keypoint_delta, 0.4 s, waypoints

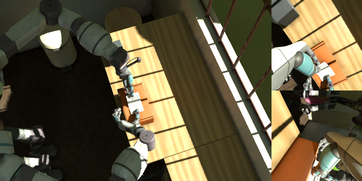R -96 1791 621, 4 42 91, -100 5 1, 79, tips 16 8 153, 30 108 155, 6 108 154. L -77 1753 722, 25 57 -78, 18 -82 -54, 0, tips 22 -46 153, 30 -65 155, 6 -66 154. Base. Camera 2644, -3 92 39, 100 3 0

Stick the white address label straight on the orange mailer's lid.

R503509502490508498499499497t531501499i500500500m500499500 L502501501503483489495517511t500508500i500483500m500489500 B500500500
